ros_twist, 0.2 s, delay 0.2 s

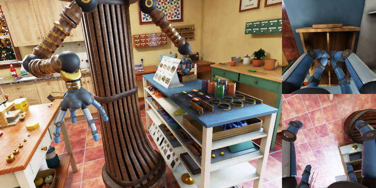R 376 -506 155, 0 0 -100, 0 100 0, 195, tips 0 -110 179, 109 0 179, 0 109 179, -109 0 179. L 5 853 79, 0 -1 -100, 25 -97 0, 6, tips 0 12 178, 14 -1 178, 1 -14 179, -13 0 178. Base. Camera 1030 -733 505, -71 62 -33, 68 73 -9

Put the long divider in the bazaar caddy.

right_twist: {linear: {x: 0.000, y: 0.000, z: 0.000}, angular: {x: 0.00, y: 0.00, z: 0.00}}
right_gripper: {position: 0.195}
right_thumb: {thumb_x: 0.000, thumb_y: 0.000, thumb_z: 0.000}
right_index: {index_x: 0.000, index_y: 0.000, index_z: 0.000}
right_middle: {middle_x: 0.000, middle_y: 0.000, middle_z: 0.000}
right_ring: {ring_x: 0.000, ring_y: 0.000, ring_z: 0.000}
left_twist: {linear: {x: -0.003, y: -0.008, z: -0.008}, angular: {x: 0.00, y: 0.00, z: 0.00}}
left_gripper: {position: 0.000}
left_thumb: {thumb_x: 0.000, thumb_y: 0.000, thumb_z: 0.000}
left_index: {index_x: 0.000, index_y: 0.000, index_z: 0.000}
left_middle: {middle_x: 0.000, middle_y: 0.000, middle_z: 0.000}
left_ring: {ring_x: 0.000, ring_y: 0.000, ring_z: 0.000}
cmd_vel: {linear: {x: 0.000, y: 0.000}, angular: {z: 0.00}}
